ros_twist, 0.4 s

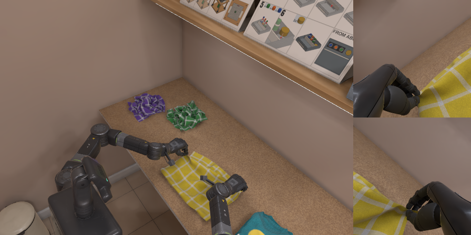R 695 -163 70, 38 3 -93, 92 9 38, 0, tips 17 44 122, 22 59 125, 4 58 125, -12 54 122, -28 56 109. L 647 161 67, 46 0 -89, -89 1 -46, 0, tips 15 -36 124, 22 -48 125, 4 -46 125, -13 -47 122, -27 -49 109. Base. Camera -4 -640 1239, 45 60 -66, 79 -61 -2

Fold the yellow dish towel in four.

right_twist: {linear: {x: 0.073, y: 0.000, z: -0.049}, angular: {x: 0.00, y: -0.05, z: 0.00}}
right_gripper: {position: 0.000}
right_thumb: {thumb_x: 0.000, thumb_y: 0.000, thumb_z: 0.000}
right_index: {index_x: 0.000, index_y: 0.000, index_z: 0.000}
right_middle: {middle_x: 0.000, middle_y: 0.000, middle_z: 0.000}
right_ring: {ring_x: 0.000, ring_y: 0.000, ring_z: 0.000}
right_little: {little_x: 0.000, little_y: 0.000, little_z: 0.000}
left_twist: {linear: {x: 0.066, y: 0.001, z: -0.034}, angular: {x: -0.02, y: -0.09, z: 0.04}}
left_gripper: {position: 0.000}
left_thumb: {thumb_x: 0.000, thumb_y: 0.000, thumb_z: 0.000}
left_index: {index_x: 0.000, index_y: 0.000, index_z: 0.000}
left_middle: {middle_x: 0.000, middle_y: 0.000, middle_z: 0.000}
left_ring: {ring_x: 0.000, ring_y: 0.000, ring_z: 0.000}
left_little: {little_x: 0.000, little_y: 0.000, little_z: 0.000}
cmd_vel: {linear: {x: 0.000, y: 0.000}, angular: {z: 0.000}}
